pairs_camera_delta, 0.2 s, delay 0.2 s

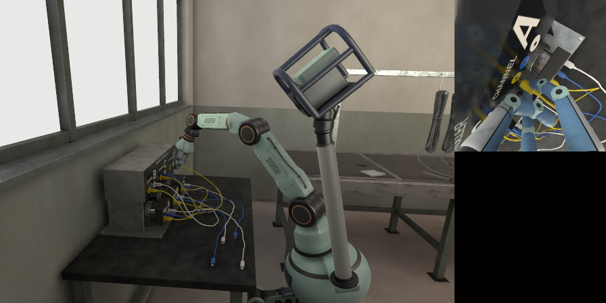R -259 73 1445, -42 88 24, 91 42 4, 19, tips 0 28 102, 11 1 148, -12 1 148. Base. Camera 599, 3 -97 -24

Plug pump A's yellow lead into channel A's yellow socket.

position x=-13 y=-1 z=+0 rotation rx=+0.2 ry=+0.2 rz=+0.7 grip=-15 index index_x=-18 index_y=-2 index_z=-8 middle middle_x=+18 middle_y=-2 middle_z=-8 | base forward=+0 left=+0 turn_left=+0.0
